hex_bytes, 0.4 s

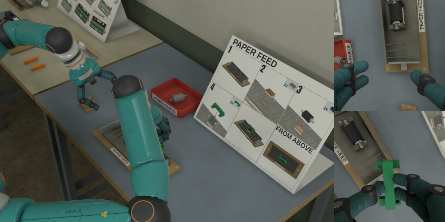R -28 812 874, 24 92 32, 94 -30 16, 7, tips 0 -13 144, 12 12 145, -12 12 146. L -182 817 1055, 45 89 7, -78 43 -45, 59, tips 0 39 145, 12 -38 146, -12 -38 147. Base. Camera 957, 0 63 77, 100 -1 0

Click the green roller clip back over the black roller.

AFD6B58A8A2D7B1557FFF80080080080080080080080080046A8596669C297F929864800800800800800800800800800800800800
